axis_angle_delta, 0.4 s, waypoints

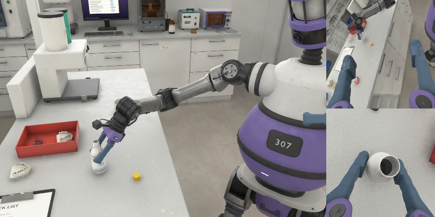R 566 -548 76, 55 -31 -77, -49 -87 0, 44. L 400 90 365, -18 -90 -40, -89 32 -32, 100. Camera 1070 109 687, -72 -51 -47, -58 81 0

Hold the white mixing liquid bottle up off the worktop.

right position: 0.0 0.0 0.8; rotation: 0.06 -0.95 0.29 0.2; gripper: 3.4
left position: 0.1 -0.4 -0.5
